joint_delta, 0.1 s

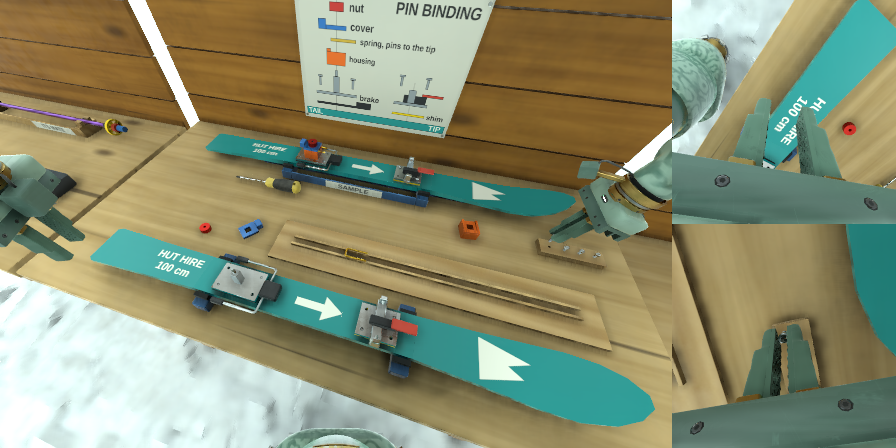R joints 84 73 -85 79 -103 87 -96, 542 -478 64, 7 26 -96, 96 -29 -1, 8. L joints 90 85 -70 122 135 -122 -5, 432 403 189, 1 1 -100, 99 10 1, 24. Torso joints 315. Base. Head 0 49. Camera 221 0 504, 62 0 -78, 0 -100 0

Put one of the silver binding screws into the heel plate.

R510506507610473500608492 L500500500500499500500500 B500500500
